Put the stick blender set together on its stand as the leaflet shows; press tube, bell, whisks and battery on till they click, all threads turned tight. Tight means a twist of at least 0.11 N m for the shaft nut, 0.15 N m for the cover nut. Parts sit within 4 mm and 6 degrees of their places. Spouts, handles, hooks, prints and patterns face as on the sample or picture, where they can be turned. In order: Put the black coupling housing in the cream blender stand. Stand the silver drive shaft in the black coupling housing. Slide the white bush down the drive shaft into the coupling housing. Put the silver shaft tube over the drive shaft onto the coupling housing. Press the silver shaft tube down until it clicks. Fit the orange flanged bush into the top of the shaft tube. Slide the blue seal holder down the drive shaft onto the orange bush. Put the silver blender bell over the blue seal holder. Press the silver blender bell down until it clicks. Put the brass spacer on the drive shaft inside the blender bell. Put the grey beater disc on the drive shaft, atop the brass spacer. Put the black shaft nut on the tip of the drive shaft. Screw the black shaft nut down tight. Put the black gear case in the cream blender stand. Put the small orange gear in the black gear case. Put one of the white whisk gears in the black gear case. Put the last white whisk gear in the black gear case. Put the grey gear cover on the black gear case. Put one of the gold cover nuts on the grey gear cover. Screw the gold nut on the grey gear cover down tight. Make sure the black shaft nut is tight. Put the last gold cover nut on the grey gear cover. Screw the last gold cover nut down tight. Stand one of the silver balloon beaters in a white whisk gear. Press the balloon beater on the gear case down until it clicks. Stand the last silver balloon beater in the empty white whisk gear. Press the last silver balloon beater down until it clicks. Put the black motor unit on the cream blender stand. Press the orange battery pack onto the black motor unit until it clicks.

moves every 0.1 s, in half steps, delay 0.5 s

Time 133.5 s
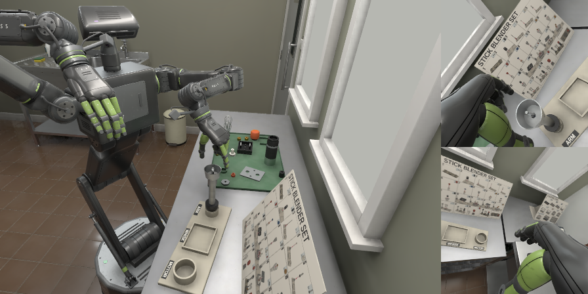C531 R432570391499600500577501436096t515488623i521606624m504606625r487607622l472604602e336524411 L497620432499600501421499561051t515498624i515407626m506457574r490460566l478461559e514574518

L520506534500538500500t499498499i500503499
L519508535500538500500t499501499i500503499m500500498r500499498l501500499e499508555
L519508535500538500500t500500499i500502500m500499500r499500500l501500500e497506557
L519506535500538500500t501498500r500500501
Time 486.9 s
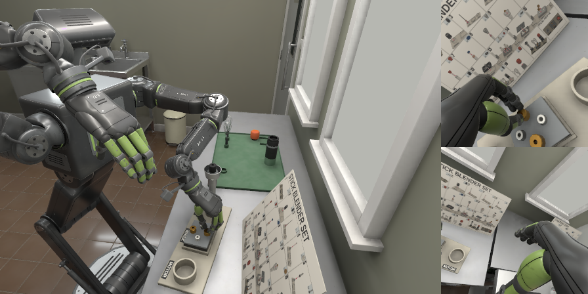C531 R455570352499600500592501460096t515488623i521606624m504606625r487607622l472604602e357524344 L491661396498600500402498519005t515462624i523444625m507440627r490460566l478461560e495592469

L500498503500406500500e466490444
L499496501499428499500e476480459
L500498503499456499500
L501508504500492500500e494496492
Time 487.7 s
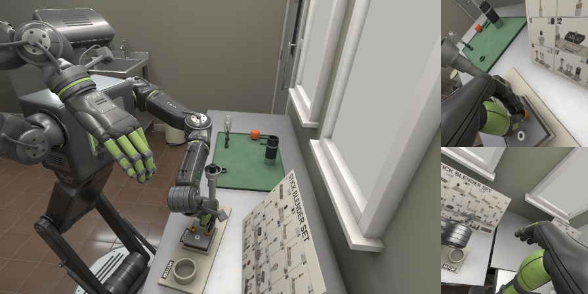C531 R455570352499600500592501460096t515488623i521606624m504606625r487607622l472604602e358524344 L491660396499600500463500407004t515462624i523444625m507444625r490460566l478461560e482597446

L499510504500604500500t500489496i499506498m500503499r500500497l501500497
L499510504500606500500t500486495i499507497m500504498
L499510504501604501500t500485495i499507498m500504499r500500497l501499497
L499510504501602501500i499507497r500500497l501500497
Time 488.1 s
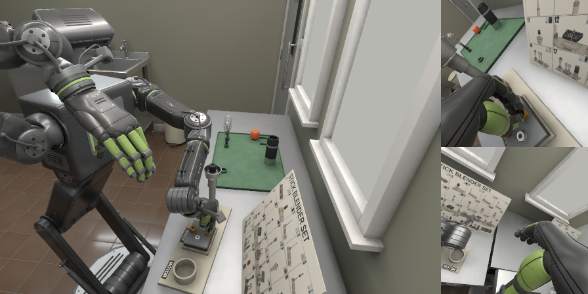C531 R454569352499600500592501460096t515488623i521606624m504606625r487607622l472604602e358524344 L491661396499600500439500421002t516462624i523444625m506445624r490460566l478461560e485597451

L500510506500604500500t502488496m500501500r500500497l500500498
L500508506500604500500t502491497i498505498m500499500r500500497l500500498
L500508506500600500500t502494498i499504499m500498501r500500497l500500498e517480576
L500508506500576500500t502496499i499503499m500497501l500499498e510478552
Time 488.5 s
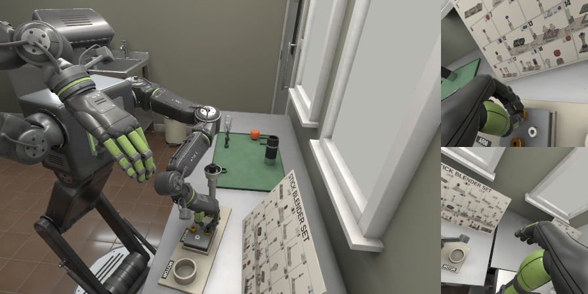C531 R455570352499600500592501460096t515488623i521606624m504606625r487607622l472604602e358524344 L491662396499600499401499485000t515461623i524444625m506448623r490460564l479461557e493594464

L501506504500546500500r500499498l500499498
L501498504500512500500t501497499
L500488506499490499500m500498501r500498499
L499488504499488499500t501496499
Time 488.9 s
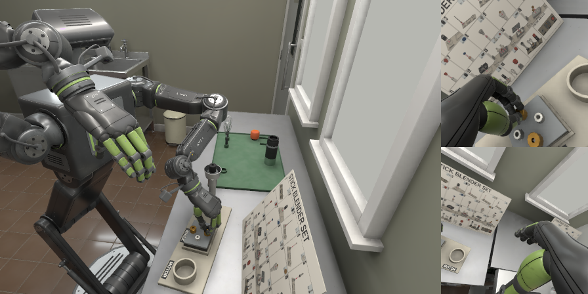C531 R455569352499600500592501460096t515488623i521606624m504606625r487607622l472604602e358524344 L491662396498600500418498557000t514460623i524444625m506449623r490460560l479460554e498589481

L497492503t500504502i500499501m500498502r500501505l500501505
Lt500505502
hold
L499496501501498499500r500500502
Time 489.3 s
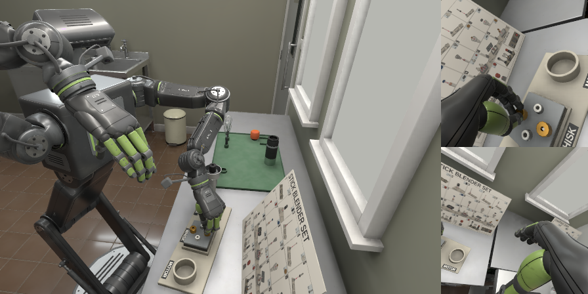C531 R455570352499600500592501460096t515488623i521606624m504606625r487607622l472604602e358524344 L491661396497600500434498576000t515459623i524444625m506446623r490459558l478459552e499586485

L501498501501484499500r500500502l500500502
L501498501500468497500
L499498501499442499500r500500502e491514455
L499498501500416500500r500500502l501500501
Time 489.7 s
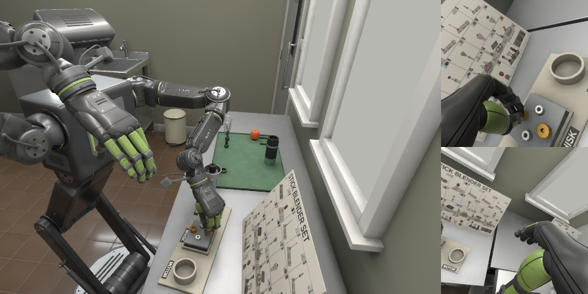C531 R455570352499600500592501460096t515488623i521606624m504606625r487607622l472604602e357524344 L491660396498600500432499573002t515461624i524445626m506444625r491460562l478460556e499586485

L499498501500406500500l501501501e477526421
L497498500500404500500
L499498501500404497500
L499500504501404499500e466524429
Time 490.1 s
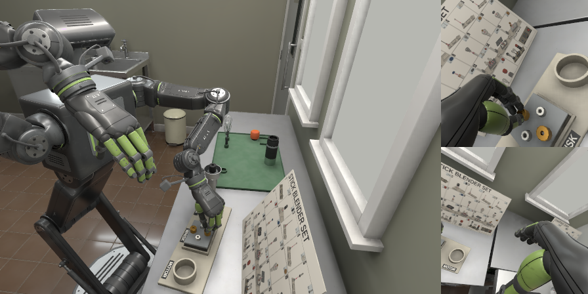C531 R455570352499600500592501460096t515488623i521606624m504606625r487607622l472604602e357524344 L491660396499600500420499560003t515462625i524444626m506444625r491460564l478460558e498588479

L500500503500404500500e464516434
L499498501499404499500
L499498501500406500500e463516446
L500498503500408500500e466492446
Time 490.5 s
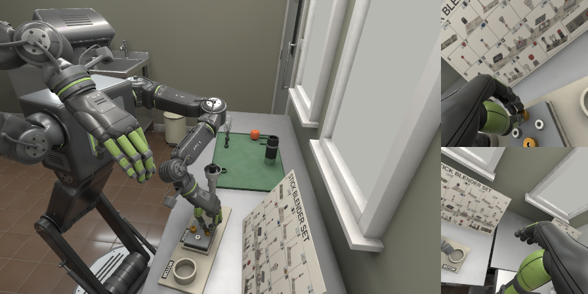C531 R455570352499600500592501460096t515488623i521606624m504606625r487607622l472604602e357524344 L491660396499600500400499494003t515462625i524444626m506444625r491460566l479461560e492595463

L500496503499430499500e476484459
L500498503499458499500
L500508503500492500500e494496494
L499516504500524500500e504496504
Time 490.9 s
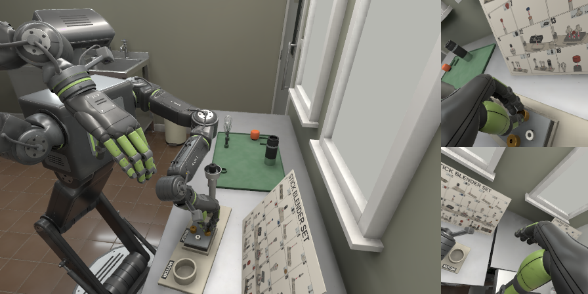C531 R455570352499600500592501460096t515488623i521606624m504606625r487607622l472604602e358524344 L491660396499600500429500429003t515462625i524444626m506444625r491460566l479461560e485599450

L499512504500560500500e517508525
L500510503501588501500e526522542
L500510503501600501500e533516555
L499510501499604501500m500498502e536506561
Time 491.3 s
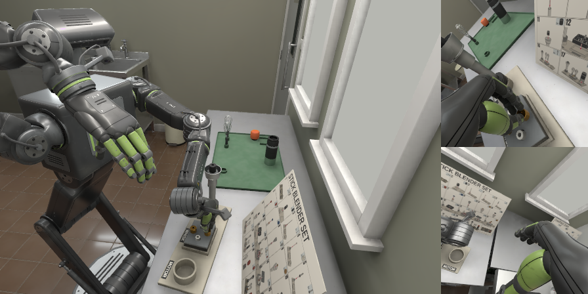C531 R455570352499600500592501460096t515488623i521606624m504606625r487607622l472604602e358524344 L492660396500600500467500406003t515462625i524444626m506444625r491460566l479461560e481597445

L497510503500602503500t498500500m500497502e536496566
L499510504501602501500i500500499
L499510504500602500500m501496502
L499510504500604500500m501495503
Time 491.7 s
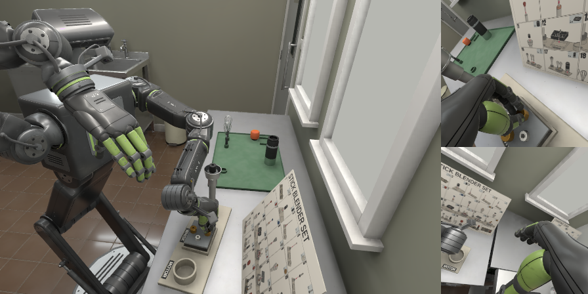C531 R455569352499600500592501460096t515488623i521606624m504606625r487607622l472604602e358524344 L492661396500600501426500432002t516462625i524444626m506446624r491460566l479461560e487598453

L497510506501602501500t498500499e524476581
L497510506501598501500m501494503e517474571
L499510504500574500500i500500501e512480557
L497506506500546500500m501493504
